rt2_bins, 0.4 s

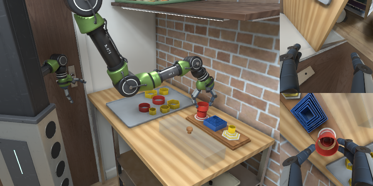R 382 -678 104, 0 0 -100, -24 97 0, 54, tips 0 -36 145, 12 36 147, -12 36 147. L 457 78 100, 53 -27 -80, -76 27 -60, 126, tips 0 75 145, 12 -74 147, -12 -74 147. Base. Camera -713 -603 682, 88 21 -43, 21 -98 -4

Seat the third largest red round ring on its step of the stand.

0 128 129 101 128 128 127 175 128 128 128 128 128 128 128 128 128 128 128 128 128 128 128 0 128 128 128 128 128 128 128 128 128 128 128 128
